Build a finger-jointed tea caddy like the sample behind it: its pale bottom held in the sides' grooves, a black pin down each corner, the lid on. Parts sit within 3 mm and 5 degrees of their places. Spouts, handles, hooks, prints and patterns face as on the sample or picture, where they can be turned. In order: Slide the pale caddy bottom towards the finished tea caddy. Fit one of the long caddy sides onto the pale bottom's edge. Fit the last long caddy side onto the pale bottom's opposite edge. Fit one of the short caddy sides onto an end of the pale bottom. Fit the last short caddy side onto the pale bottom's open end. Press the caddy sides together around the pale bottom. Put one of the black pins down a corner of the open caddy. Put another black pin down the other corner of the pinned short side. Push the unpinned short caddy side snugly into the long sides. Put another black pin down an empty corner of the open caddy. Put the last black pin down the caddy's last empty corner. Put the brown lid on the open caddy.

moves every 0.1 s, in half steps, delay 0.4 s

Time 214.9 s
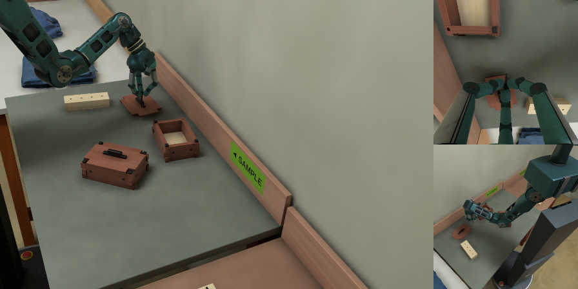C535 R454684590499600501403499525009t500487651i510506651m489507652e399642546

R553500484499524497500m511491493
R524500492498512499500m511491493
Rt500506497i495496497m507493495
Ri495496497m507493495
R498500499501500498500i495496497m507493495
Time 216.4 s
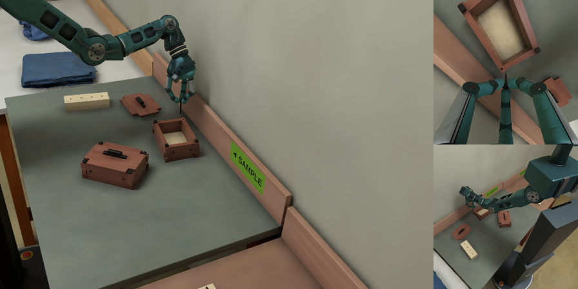C535 R483684582500600500423500564009t500487651i511506652m488507651e417630552

Ri494495497m508492495e507532504
Ri494495497m508492495e507532504
Ri494495497m508492495e508532505
Ri493495496m508492495e508532505
Ri493495496m509492495e510530507
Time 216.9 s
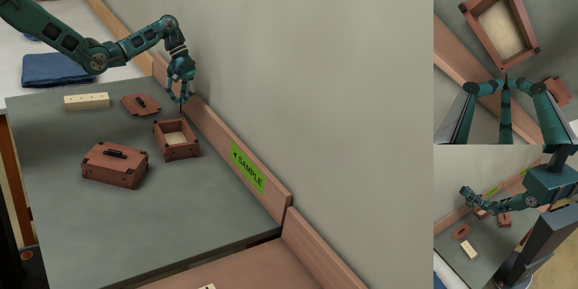C535 R483683582500600500423500564009t500487652i511506652m488507651e418638553

R500500500i493495496m509492495e508526505
Rt500508496i493495496m509491494e507520504
Ri493495496m509491494e505514503
R500502500i493495496m509491494
Ri493494496m509491494
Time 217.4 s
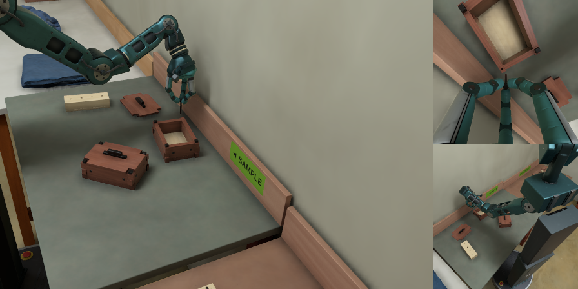C535 R483683582500600500423500564009t500487652i511506652m488507652e420647554

Ri492494495m509491493
Ri492494495m509491493
R500500500i492494495m510491494
Rt500509496i492494495m510491494
Ri492494496m510491494
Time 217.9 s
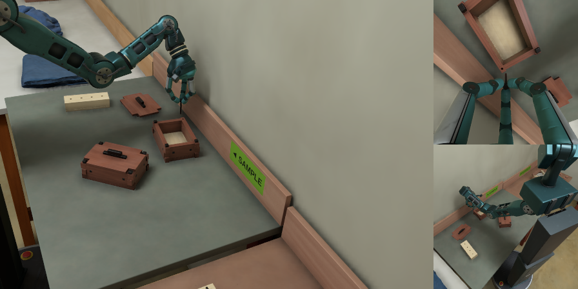C535 R483684582500600500423500564009t500487651i511506652m489507651e420648554

R498498499i492494496m510491494
R498496499499500502500i492494496m510490494
Ri492494495m510490493
Ri492494495m510490493
Ri492494495m510490493
